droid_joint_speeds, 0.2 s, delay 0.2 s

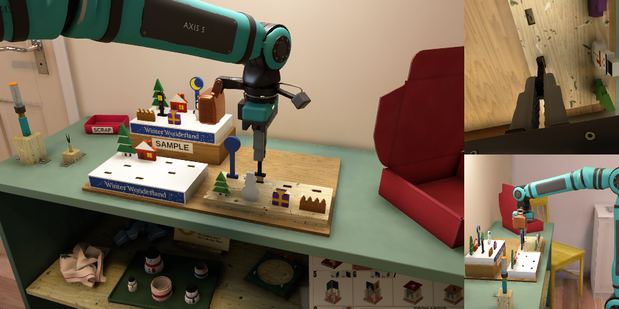R joints 52 -1 107 0 74 -117, 421 -454 97, 0 0 -100, -91 41 0, 7. Camera -290 -325 454, 89 -9 -45, -10 -99 -1

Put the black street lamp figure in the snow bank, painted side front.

[-0.11, -0.10, -0.25, 0.00, 0.35, 0.94, 1.00]
